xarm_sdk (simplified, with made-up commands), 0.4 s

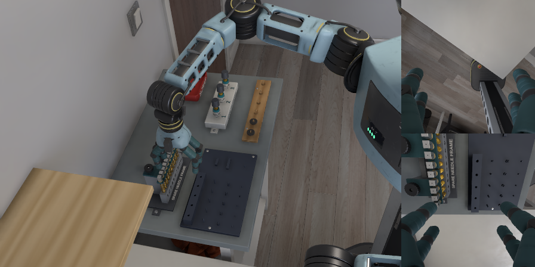R 517 -285 177, 3 5 -100, -83 56 0, 81, tips 19 -48 131, 19 50 131, -19 49 131, -19 -50 131. L 442 260 285, 0 0 -100, 0 -100 0, 112, tips 19 66 131, 19 -66 131, -19 -66 131, -19 66 131. Base. Camera 628 460 1072, -16 -66 -73, -93 35 -11
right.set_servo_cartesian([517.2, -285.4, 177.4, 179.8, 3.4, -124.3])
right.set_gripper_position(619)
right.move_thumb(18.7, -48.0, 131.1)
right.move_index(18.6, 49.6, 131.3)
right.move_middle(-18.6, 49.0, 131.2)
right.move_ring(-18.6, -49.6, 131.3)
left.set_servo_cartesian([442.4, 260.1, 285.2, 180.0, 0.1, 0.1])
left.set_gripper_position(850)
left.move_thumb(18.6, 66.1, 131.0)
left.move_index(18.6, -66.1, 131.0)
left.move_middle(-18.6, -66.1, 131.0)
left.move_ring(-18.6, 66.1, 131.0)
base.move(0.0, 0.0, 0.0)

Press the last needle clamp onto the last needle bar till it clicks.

right.set_servo_cartesian([536.4, -289.4, 169.3, 180.1, 10.4, -122.7])
right.set_gripper_position(347)
right.move_thumb(18.7, -27.9, 131.1)
right.move_index(18.6, 31.4, 131.4)
right.move_middle(-18.6, 29.7, 131.2)
right.move_ring(-18.6, -31.0, 131.3)
left.set_servo_cartesian([442.6, 260.3, 285.1, 179.9, 0.1, 0.1])
base.move(-0.1, 0.0, 0.0)
